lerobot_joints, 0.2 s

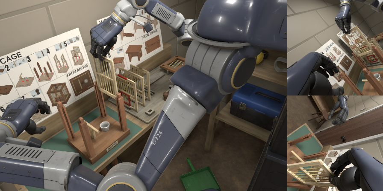R joints 8 59 -48 93 45 -80 -29, 532 60 370, 44 -3 -90, 19 98 6, 1, tips 15 39 124, 24 54 126, 6 55 125, -9 40 59, -20 37 55. L joints 67 57 -53 58 114 -90 -82, 519 356 307, 25 -51 -82, -36 73 -57, 34, tips 15 -22 124, 21 -71 126, 4 -71 126, -13 -72 122, -28 -74 109. Torso joints 755. Base. Camera -2 604 751, 44 -66 -61, -85 -52 -5
{"right_j1.pos": 7.8, "right_j2.pos": 58.7, "right_j3.pos": -47.7, "right_j4.pos": 92.6, "right_j5.pos": 45.5, "right_j6.pos": -80.0, "right_j7.pos": -29.2, "right_grip.pos": 1, "right_thumb_x.pos": 14.6, "right_thumb_y.pos": 38.7, "right_thumb_z.pos": 124.2, "right_index_x.pos": 24.1, "right_index_y.pos": 54.0, "right_index_z.pos": 125.6, "right_middle_x.pos": 5.7, "right_middle_y.pos": 54.9, "right_middle_z.pos": 125.2, "right_ring_x.pos": -9.4, "right_ring_y.pos": 40.5, "right_ring_z.pos": 59.0, "right_little_x.pos": -20.0, "right_little_y.pos": 37.1, "right_little_z.pos": 55.1, "left_j1.pos": 67.2, "left_j2.pos": 56.6, "left_j3.pos": -52.8, "left_j4.pos": 57.8, "left_j5.pos": 113.9, "left_j6.pos": -90.3, "left_j7.pos": -82.2, "left_grip.pos": 36, "left_thumb_x.pos": 14.6, "left_thumb_y.pos": -21.9, "left_thumb_z.pos": 124.2, "left_index_x.pos": 21.2, "left_index_y.pos": -71.3, "left_index_z.pos": 125.5, "left_middle_x.pos": 4.3, "left_middle_y.pos": -71.4, "left_middle_z.pos": 125.6, "left_ring_x.pos": -13.0, "left_ring_y.pos": -71.8, "left_ring_z.pos": 121.7, "left_little_x.pos": -27.8, "left_little_y.pos": -73.9, "left_little_z.pos": 109.0, "t1.pos": 754.5, "forward.pos": 0.0, "left.pos": 0.0, "turn_left.pos": 0.0}

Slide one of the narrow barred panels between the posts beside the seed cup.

{"right_j1.pos": 8.6, "right_j2.pos": 55.3, "right_j3.pos": -49.1, "right_j4.pos": 92.5, "right_j5.pos": 43.6, "right_j6.pos": -77.3, "right_j7.pos": -30.6, "right_grip.pos": 1, "right_thumb_x.pos": 17.0, "right_thumb_y.pos": 58.1, "right_thumb_z.pos": 116.9, "right_index_x.pos": 21.7, "right_index_y.pos": 43.6, "right_index_z.pos": 120.9, "right_middle_x.pos": 5.5, "right_middle_y.pos": 45.2, "right_middle_z.pos": 120.3, "right_ring_x.pos": -9.5, "right_ring_y.pos": 40.7, "right_ring_z.pos": 58.5, "right_little_x.pos": -19.4, "right_little_y.pos": 37.1, "right_little_z.pos": 55.4, "left_j1.pos": 67.2, "left_j2.pos": 56.6, "left_j3.pos": -52.8, "left_j4.pos": 57.8, "left_j5.pos": 113.9, "left_j6.pos": -90.3, "left_j7.pos": -82.2, "left_grip.pos": 36, "left_thumb_x.pos": 14.8, "left_thumb_y.pos": -21.5, "left_thumb_z.pos": 124.2, "left_index_x.pos": 21.2, "left_index_y.pos": -71.2, "left_index_z.pos": 125.5, "left_middle_x.pos": 4.4, "left_middle_y.pos": -71.5, "left_middle_z.pos": 125.6, "left_ring_x.pos": -13.0, "left_ring_y.pos": -71.8, "left_ring_z.pos": 121.7, "left_little_x.pos": -27.7, "left_little_y.pos": -73.9, "left_little_z.pos": 109.0, "t1.pos": 754.5, "forward.pos": 0.0, "left.pos": 0.0, "turn_left.pos": 0.0}
